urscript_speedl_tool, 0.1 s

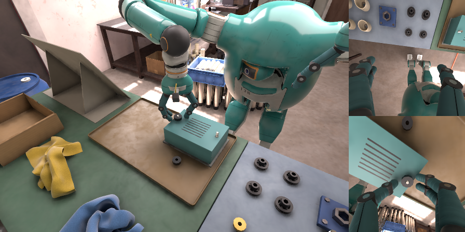R -5 389 474, 0 100 1, -100 -1 0, 36, tips 0 -27 145, 12 26 146, -12 26 147. L 341 237 352, 0 100 0, -85 0 52, 126, tips 0 75 145, 12 -74 147, -12 -74 147. Base. Camera 477, -3 64 77, 100 5 0

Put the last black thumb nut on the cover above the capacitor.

speedl(in_tool([0.021, 0.002, -0.069, 0.01, 0.04, -0.33]), a=5) # right
rq_move(182) # right
set_thumb([0.000, 0.000, 0.000]) # right
set_index([0.000, 0.000, 0.000]) # right
set_middle([0.000, 0.000, 0.000]) # right
speedl(in_tool([0.000, 0.000, 0.000, 0.00, 0.00, 0.00]), a=5) # left
rq_move(0) # left
set_thumb([0.000, 0.000, 0.000]) # left
set_index([0.000, 0.000, 0.000]) # left
set_middle([0.000, 0.000, 0.000]) # left
set_base([0.000, 0.000, 0.00])
